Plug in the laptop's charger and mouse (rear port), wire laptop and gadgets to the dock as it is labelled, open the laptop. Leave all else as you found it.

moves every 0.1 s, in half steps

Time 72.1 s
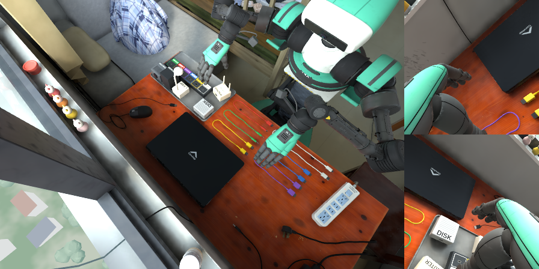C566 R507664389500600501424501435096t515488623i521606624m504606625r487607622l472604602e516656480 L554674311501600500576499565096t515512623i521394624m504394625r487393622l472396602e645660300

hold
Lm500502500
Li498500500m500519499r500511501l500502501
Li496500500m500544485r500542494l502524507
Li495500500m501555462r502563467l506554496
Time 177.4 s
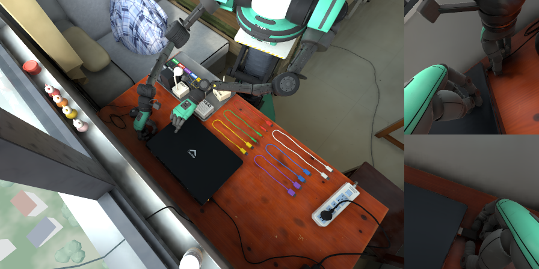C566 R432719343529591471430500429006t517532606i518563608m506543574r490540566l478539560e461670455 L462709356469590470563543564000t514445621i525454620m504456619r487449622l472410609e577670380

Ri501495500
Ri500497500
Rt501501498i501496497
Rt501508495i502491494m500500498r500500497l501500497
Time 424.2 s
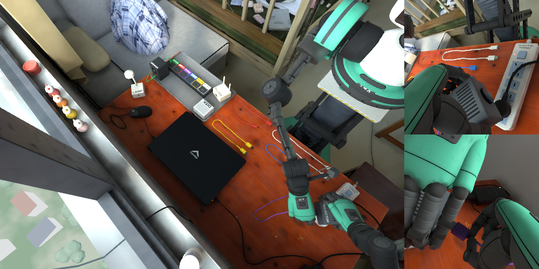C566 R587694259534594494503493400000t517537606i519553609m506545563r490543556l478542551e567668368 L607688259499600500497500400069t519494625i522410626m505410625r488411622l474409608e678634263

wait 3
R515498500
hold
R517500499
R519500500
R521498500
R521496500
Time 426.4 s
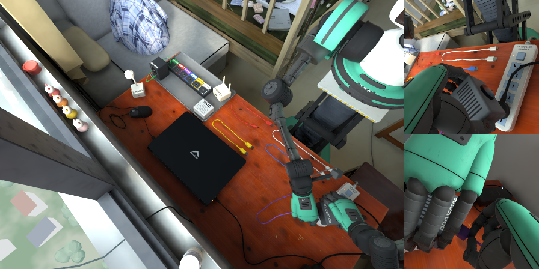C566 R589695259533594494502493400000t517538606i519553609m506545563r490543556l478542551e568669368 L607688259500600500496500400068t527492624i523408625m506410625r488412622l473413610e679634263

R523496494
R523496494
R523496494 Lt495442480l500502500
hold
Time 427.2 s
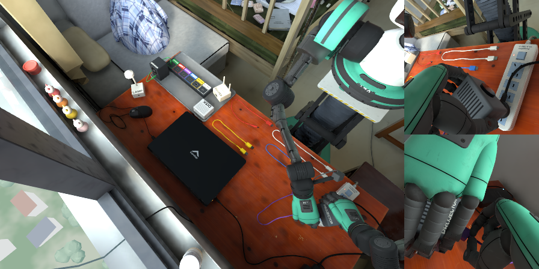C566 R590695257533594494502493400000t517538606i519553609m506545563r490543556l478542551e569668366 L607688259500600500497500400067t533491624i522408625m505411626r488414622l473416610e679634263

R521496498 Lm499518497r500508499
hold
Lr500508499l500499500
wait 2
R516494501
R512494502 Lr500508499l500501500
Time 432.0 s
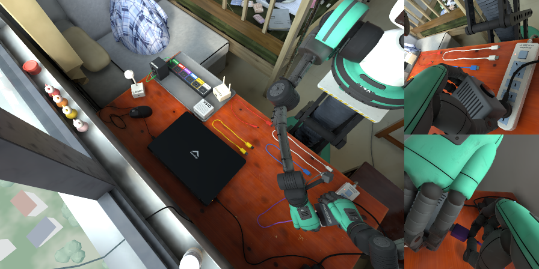C566 R589694254535594500525491404000t517537606i519552609m506545563r490543556l478542551e570661360 L606688259499600500497500400067t532491624i521408625m504411626r487414621l472416609e678634263

R518498503
R520498504
R520498504
R522498505
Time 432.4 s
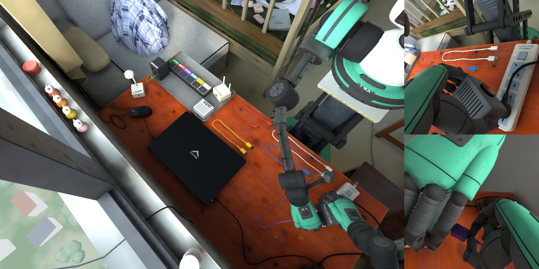C566 R590694255535594500525491404000t517537606i519552609m506545563r490543556l478542551e570661360 L607688259500600500496500400067t533491624i521408625m505411626r487414621l472416609e678634263

hold
R520496504 Lt490444480l500501500
hold
R518498502
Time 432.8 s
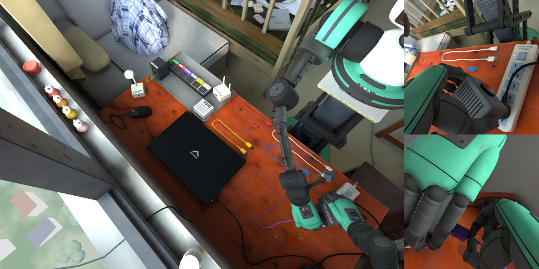C566 R590694255535594500525491404000t517537606i519552609m506545563r490543556l478542551e570662361 L607688259500600500496500400067t534491624i522407625m505411626r487414621l472416609e678634263

hold
Ll500499500
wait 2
R518500503
R520500504 Ll500501500
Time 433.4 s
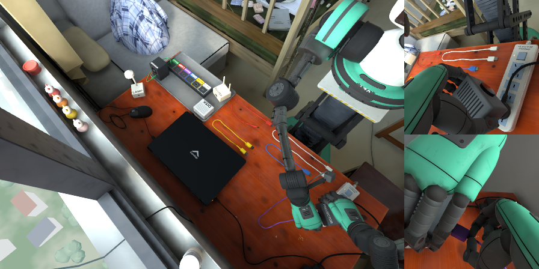C566 R590694255535594500525491404000t517537606i519552609m506545563r490543556l478542551e570662361 L607688259500600500496500400067t534491624i522407625m505410626r487414621l472415609e678634263

R522502503
R524502503
R526500504
R522500503
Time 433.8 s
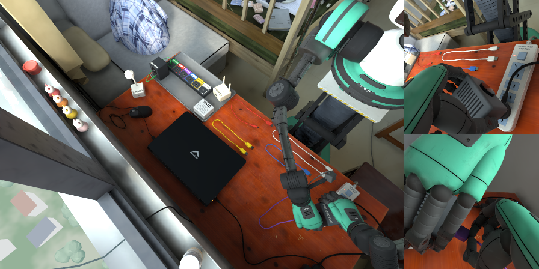C566 R591695255535594500525491404000t517537606i519552609m506545563r490543556l478542551e570662361 L607688259500600500496500400067t533490624i522407625m505410626r487414622l472416609e678634263

R524500503
R526498504
R526498504
hold
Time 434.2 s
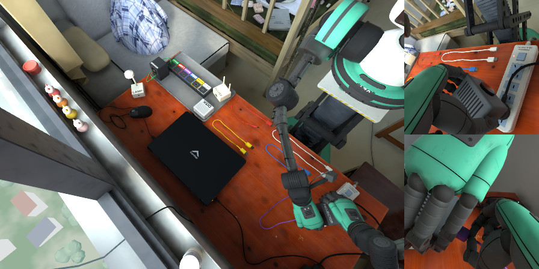C566 R592695255535594500525491404000t517537606i519552609m506545563r490543556l478542551e570663361 L607688259500600500496500400067t534490624i522407625m505410626r487414622l472416609e679634263

hold
hold
hold
R508500500t502506497i502493495r500500501
R495502496t501499499i500502498m500500502r500500503l501499503
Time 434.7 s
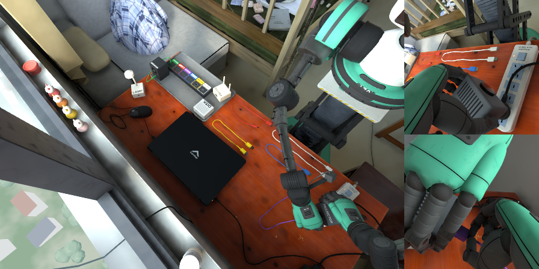C566 R591696255535594500525491404000t518537606i521553609m506545563r490543556l478542551e570663361 L607688259500600500496500400067t534490624i521407625m505410626r487414622l472416609e678634263

R496502499t500491501i499513499m500499509r500498508l501497505
Rt499488501i497516499m500500508r500499506l500498504 Ll500499500
R506500502t499488502i497517501m500500506
Rt500494500i497512501m500500504r500500502l500500502
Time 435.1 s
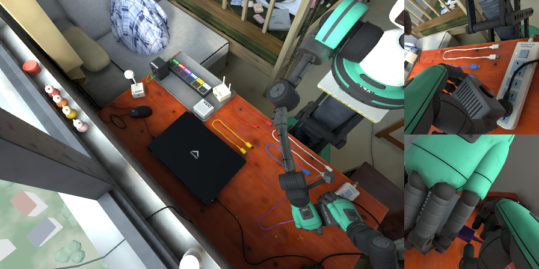C566 R591696255535594500526491404017t517525607i517570608m506544572r490541563l478539556e571662360 L606688259499600500497500400067t530491624i520407625m504410626r486414621l472415609e678634264

Ri499503500r500500502
Ri500498500 Lt494443480i500537495l501502500
R496498501t499498500i500499500r500500502l501500502
R480490504500498500500t499498500r500499501 L508496494
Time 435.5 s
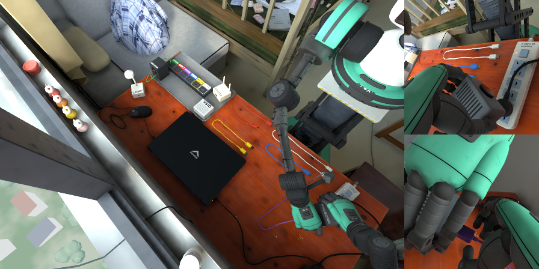C566 R590696255535594500526491404019t517523607i517570608m506544574r490541565l479539558e571662360 L606688259498600500497500400067t530491624i520407625m504410626r486414621l473416609e678634264

R465486512502494501500 L514496488t495443480l499499500
R464498535506486500500i500501500l500500501 L517496484
R473516559511478499500 L517498484
R489540570513476500500 L517498484l501501500
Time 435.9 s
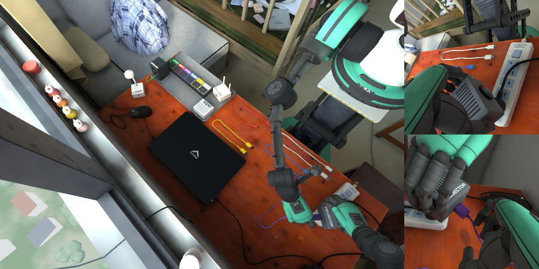C566 R585696261535593507535494407022t516523607i517575608m506544574r490540566l479539560e568661362 L609688256498600500496500400068t526491625i520407625m504409626r486412621l471414609e680634263

R498558566513478500500i500496499 L518496483t500443479r502509500l501503501
R507556550508484500500i500496499 L510494488
R506540533504490499500 Lt499443479r501509500l499502500
R505522518503494499500i500499500
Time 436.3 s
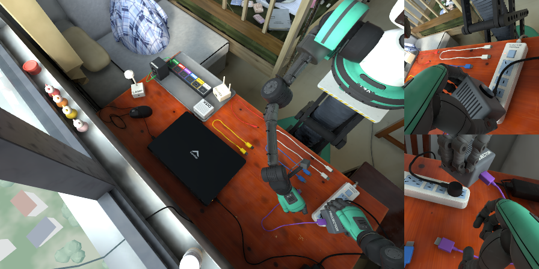C566 R585707273533593517546500411020t516522607i517571607m506544574r490540566l479539560e567666367 L611688253498600500497500400067t531491624i520408625m504411626r486414622l472416610e681634263

Ri500501500
Ri500501500 Lt497443479l500497500
L502496501
R500498500 Ll501499500
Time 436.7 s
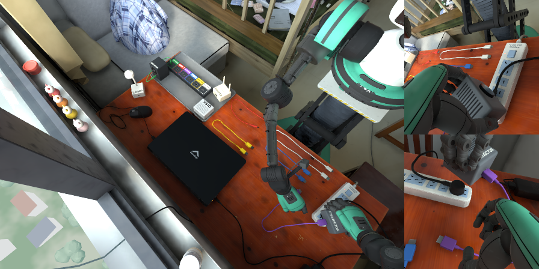C566 R585707273533593518547500412020t516522606i517572607m506544574r490540566l479539560e567667367 L611688253498600500497500400067t533491624i520408625m504411626r486415622l471414609e681634263

Lr501508499l501503500
hold
R506506508
R514514515500502500500 Ll500498500
R520524523500504500500e490522531
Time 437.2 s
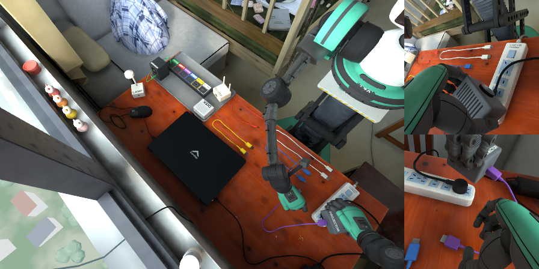C566 R587709275534593517546500411020t516522606i517572607m506544574r490540566l479539560e566669369 L611688253498600500497500400067t533491624i520408625m504411626r486415622l472416609e681634263

R523532528500506500500
R518532522 Ll501502500
R511530512500502500500
R503524503
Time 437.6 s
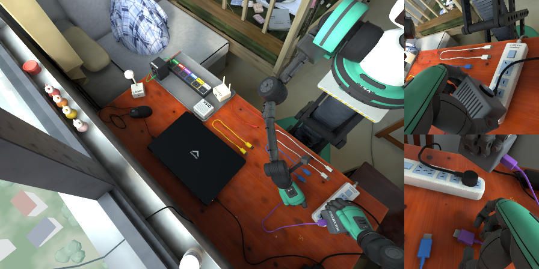C566 R589715278534593517544500410020t516522606i517572607m506544574r490540566l479539560e566673374 L611688254498600500497499400067t533491624i520408625m504411626r486415622l473417609e681634263

R502518501 Ll500499500
R500512500
R499510502
R499506502
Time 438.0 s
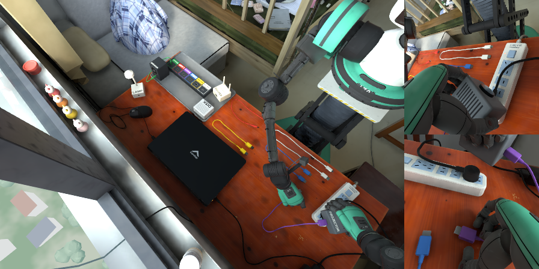C566 R589719278534593517544500410020t517523606i517572607m506544574r490540566l479539560e566674374 L611688254498600500497499400067t533491624i520408625m504411626r486415622l473416609e681634263

R502504501 Lt495443480l500501500
hold
hold
R503504503506496502500t500501500i500499500
R505502504509492505500t500505500i500495500
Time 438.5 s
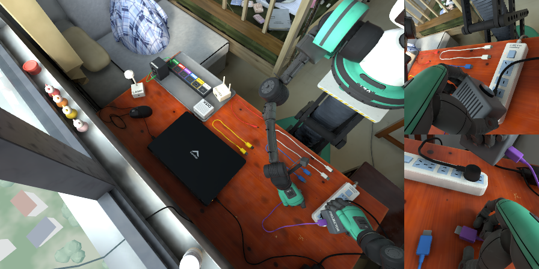C566 R590719279533593519545503411019t517523606i517571607m506544574r490540566l479539560e567674374 L611688254498600500497499400067t533491624i520408625m504411626r486415622l473417609e681634263

R504502501
Rt501504500
Ri500496501
hold
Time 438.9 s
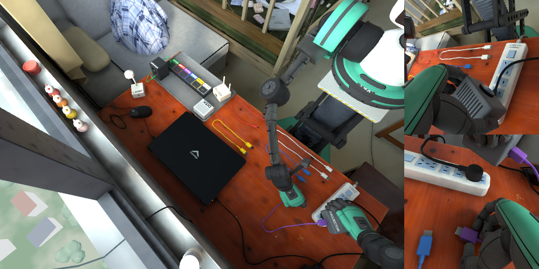C566 R590719278531593521547504412012t518528606i517566607m506544574r490540566l479539560e567672372 L611688253498600500497499400067t533491624i520408625m504411626r486415622l473417609e681634263

Rt500502500i500496501
Rt500503500i501496500
Ri501496500
Rt500503500i500496500
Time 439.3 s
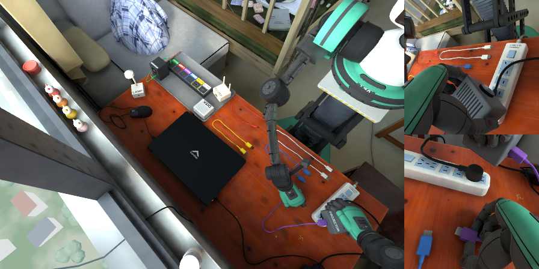C566 R590719278531593521547504412008t518530606i518563607m506544574r490540566l479539560e567672372 L611688253498600500497500400067t533491624i520408625m504411626r486415622l473417609e681634263

Rt500503499i500497499l500500499
Rt501510495i502490495m500500497r500500497l500500498
Rt502516491i503485491l501500497
Rt502516492i503484491m500500497r500500497
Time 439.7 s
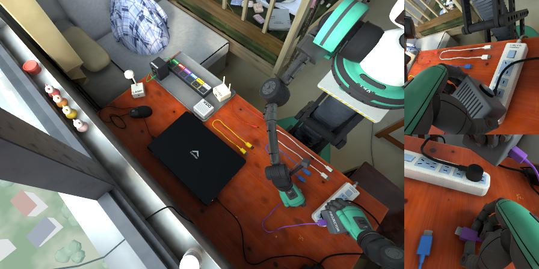C566 R590719279531593521547504412007t518531606i518562607m506544571r490540563l479539557e567672372 L611688253498600500497499400067t533491624i520408625m504411626r486415622l473417609e681634263

Rt502517491i503482490m500500497r500500497l501501497 Lt494443480l500499500
Rm500500497
Rm500500497r500500497l500500498
Rm500500497r500500497l500500498e511508497
